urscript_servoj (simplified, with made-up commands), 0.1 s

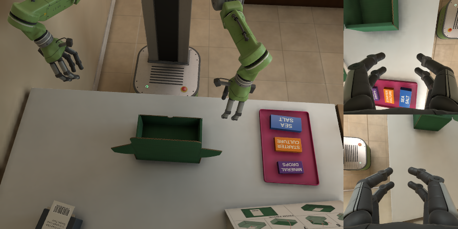R joints 23 -2 84 26 76 -132 31, 562 -280 1030, 19 41 -89, 98 0 21, 32, tips 19 -24 147, 18 24 147, -18 24 147, -18 -24 147. L joints 15 21 59 24 51 -120 26, 640 305 993, 15 -14 -98, -99 2 -16, 68, tips 18 42 147, 18 -42 146, -18 -42 146, -18 42 146. Torso joints 767. Base. Camera 1129 147 1932, -43 -5 -90, -9 100 -1
right: servoj([0.4033, -0.0270, 1.4587, 0.4480, 1.3286, -2.3072, 0.5348])
right: rq_move(190)
right: set_thumb([0.019, -0.024, 0.147])
right: set_index([0.018, 0.024, 0.147])
right: set_middle([-0.018, 0.024, 0.147])
right: set_ring([-0.018, -0.024, 0.147])
left: servoj([0.2680, 0.3684, 1.0273, 0.4178, 0.8898, -2.0927, 0.4473])
left: rq_move(118)
left: set_thumb([0.018, 0.042, 0.147])
left: set_index([0.018, -0.042, 0.146])
left: set_middle([-0.018, -0.042, 0.146])
left: set_ring([-0.018, 0.042, 0.146])
set_torso([0.767])
set_base([0.000, 0.000, 0.0000])

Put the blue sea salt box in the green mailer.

right: servoj([0.4025, -0.0243, 1.4557, 0.4478, 1.3262, -2.3052, 0.5336])
right: set_thumb([0.019, -0.025, 0.147])
left: servoj([0.3162, 0.2118, 1.1597, 0.4534, 0.9023, -2.1863, 0.4433])
left: rq_move(117)
set_base([0.000, 0.000, 0.0002])
